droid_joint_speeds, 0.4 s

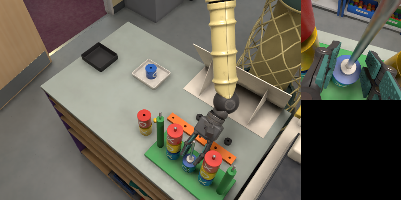R joints 104 10 26 80 44 36 -55, 1000 -141 124, 73 -13 -67, -18 -98 0, 44. Torso joints 820. Camera 1402 -37 1045, -48 -32 -82, -52 85 -3

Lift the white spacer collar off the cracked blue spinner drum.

[-0.04, -0.02, -0.01, -0.08, 0.03, -0.04, -0.03, 0.61, -0.001]
